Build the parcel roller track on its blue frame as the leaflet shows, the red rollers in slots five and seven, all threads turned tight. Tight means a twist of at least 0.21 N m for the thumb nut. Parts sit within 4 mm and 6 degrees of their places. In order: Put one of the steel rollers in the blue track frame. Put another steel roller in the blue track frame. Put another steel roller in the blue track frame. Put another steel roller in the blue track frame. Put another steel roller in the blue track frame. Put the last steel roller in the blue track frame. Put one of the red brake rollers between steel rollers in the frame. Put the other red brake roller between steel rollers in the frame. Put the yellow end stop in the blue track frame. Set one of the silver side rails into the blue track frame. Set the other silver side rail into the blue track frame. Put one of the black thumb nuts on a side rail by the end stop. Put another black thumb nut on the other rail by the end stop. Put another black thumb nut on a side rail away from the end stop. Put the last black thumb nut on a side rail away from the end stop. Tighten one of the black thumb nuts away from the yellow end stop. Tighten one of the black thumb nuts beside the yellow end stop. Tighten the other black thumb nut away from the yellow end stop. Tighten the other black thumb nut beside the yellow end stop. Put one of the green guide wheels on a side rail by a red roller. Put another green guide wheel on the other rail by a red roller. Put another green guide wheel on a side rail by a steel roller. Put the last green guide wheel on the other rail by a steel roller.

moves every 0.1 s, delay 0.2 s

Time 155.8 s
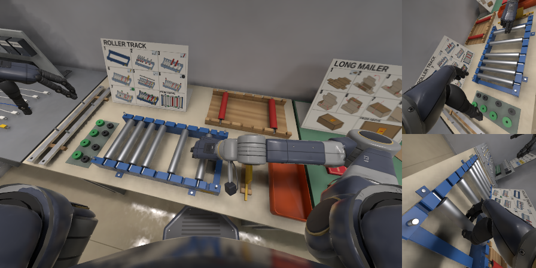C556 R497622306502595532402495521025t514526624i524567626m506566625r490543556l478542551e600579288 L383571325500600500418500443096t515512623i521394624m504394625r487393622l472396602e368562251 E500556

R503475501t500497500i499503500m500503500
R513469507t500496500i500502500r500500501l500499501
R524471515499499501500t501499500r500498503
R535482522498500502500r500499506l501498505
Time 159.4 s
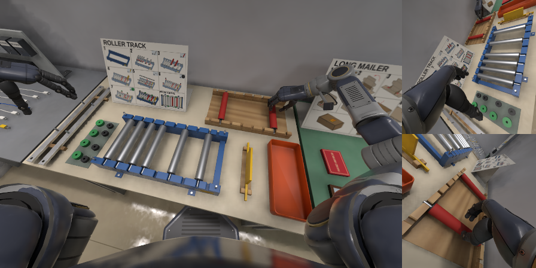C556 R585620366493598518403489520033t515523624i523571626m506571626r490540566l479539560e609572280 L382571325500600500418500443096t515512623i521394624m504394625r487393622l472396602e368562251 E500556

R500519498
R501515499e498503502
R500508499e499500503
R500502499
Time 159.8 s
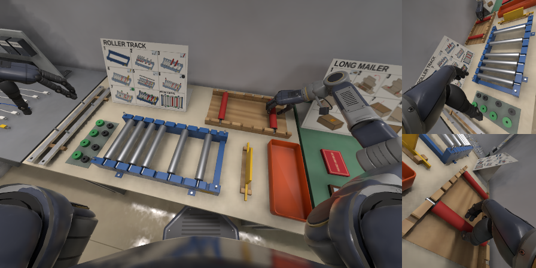C556 R585626366492598518403488521033t515523624i523571626m506571626r490540566l479539560e608575280 L382571325500600500418500443096t515512623i521394624m504394625r487393622l472396602e368562251 E500556

hold
hold
Rt500505500i500494500m500495500
R500500499
Ri500494500m500494500
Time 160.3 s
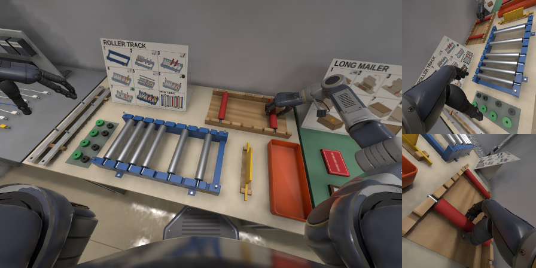C556 R585628366492598518403488521033t515523624i523571626m506571626r490540566l479539560e608575280 L382571325500600500418500443096t515512623i521394624m504394625r487393622l472396602e368562251 E500556

Rt501508498i500496498m500496498
Rt502525492i499488496m500489495r500500498l500500498
Rt505539483i497481493m499483491r500500497
Rt505541481i497479493m499481491l501500497
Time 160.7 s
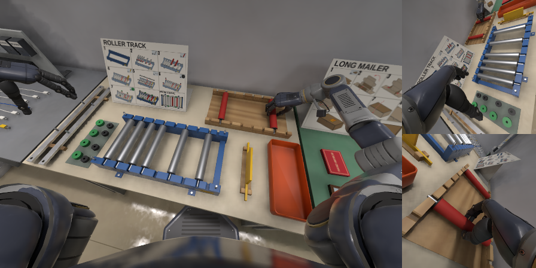C556 R585628366492598518403488521028t515524625i524567626m506567626r490540566l479539560e608575280 L382571325500600500418500443096t515512623i521394624m504394625r487393622l472396602e368562251 E500556

Rt505541481i497478492m499480491r500500497
Rr500500497l501501497
R500497499
R500486499r500500497l500500498
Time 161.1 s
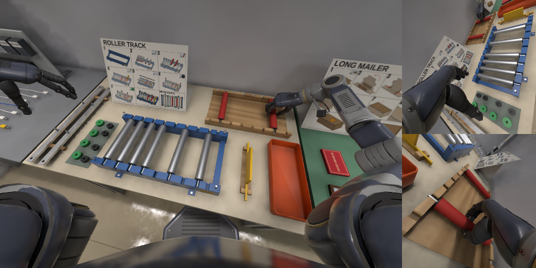C556 R585628366492598518403488521025t515527624i524567625m506567625r490540563l479539557e608576280 L382571325500600500418500443096t515512623i521394624m504394625r487393622l472396602e368562251 E500556

R500472499l500500498
R497460498r500501497l500500498
R492454495e507479498
R479460490l500501498e508483494
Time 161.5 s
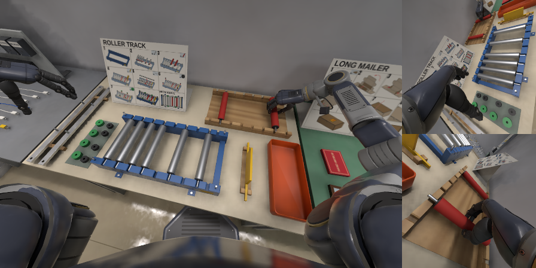C556 R585623366492598518403488521025t515527624i524567625m506567625r491540559l479540554e608573279 L382571325500600500418500443096t515512623i521394624m504394625r487393622l472396602e367562250 E500556

R465472485r499501498e508490490
R456485482
R453495480500500500500
R452499479r500502499l500501499e502503495
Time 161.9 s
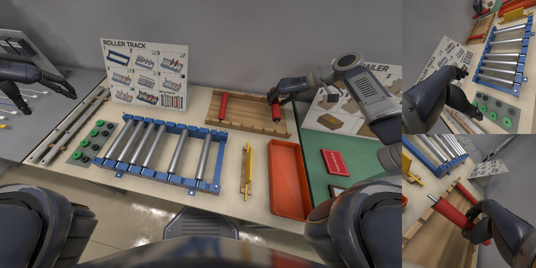C556 R576607363492598518403489521025t515527624i524567625m506567625r490541557l479541552e612567276 L382571325500600500418500443096t515512623i521394624m504394625r487393622l472396602e367562251 E500556

R452499479e501500498
R453499479e500499500
R453499479e498499504
R453499479e497498507
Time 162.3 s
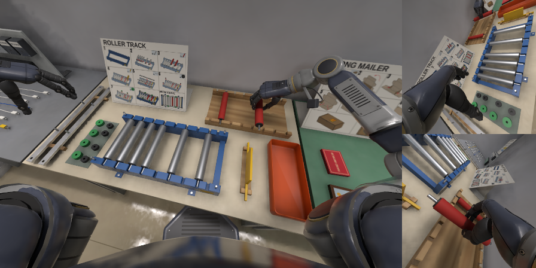C556 R555606354493598518403489521025t515527624i524567625m506567625r490543556l478542551e614567273 L382571325500600500418500443096t515512623i521394624m504394625r487393622l472396602e368562251 E500556

R453498480e495494512
R452498480e493491516
R452499479e491492518
R453499479e488491521
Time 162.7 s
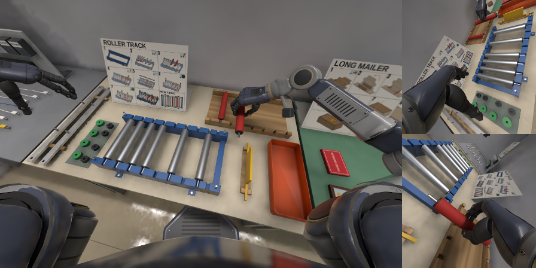C556 R533606345493598518403489521025t515527624i524567625m506567625r490543556l478542551e613566275 L382571325500600500418500443096t515512623i521394624m504394625r487393622l472396602e368562251 E500556

R453499479e484489525
R453498480e482487527
R453499480e477489529
R453498479e473489530
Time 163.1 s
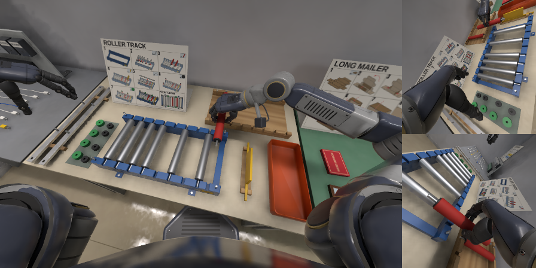C556 R512606337493598518403489521025t515527624i524567625m506567625r490543556l478542551e608561285 L382571325500600500418500443096t515512623i521394624m504394625r487393622l472396602e368562251 E500556

R453499479e470489530
R453499479e464493530
R453498479e461494530
R454498479e457497527
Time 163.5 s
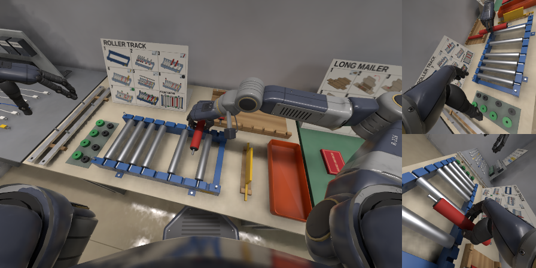C556 R491606328493598518403489520025t515527624i524567625m506567625r490543556l478542551e596556298 L383571325500600500418500443096t515512623i521394624m504394625r487393622l472396602e368562251 E500556

R454500480e455500524
R459508482
R467516485
R481519491
